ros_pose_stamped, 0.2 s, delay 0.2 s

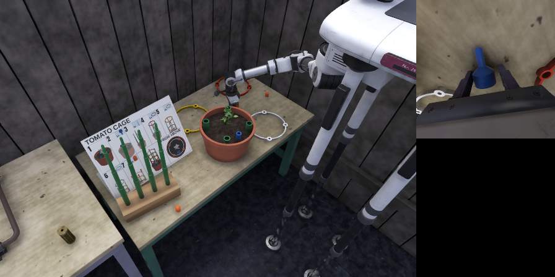R 719 5 27, -6 -9 -99, 90 -43 -1, 56. Base. Camera -127 933 1153, 50 -44 -74, -66 -75 0
pose: {position: {x: 0.7188, y: 0.0047, z: 0.0267}, orientation: {x: 0.843, y: 0.535, z: -0.050, w: 0.025}}
gripper: {position: 0.0562}
base: {forward: 0.0000, left: 0.0000, turn_left: 0.000}

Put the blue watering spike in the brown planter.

pose: {position: {x: 0.7191, y: 0.0032, z: 0.0290}, orientation: {x: 0.836, y: 0.532, z: 0.111, w: -0.081}}
base: {forward: 0.0002, left: -0.0001, turn_left: 0.000}
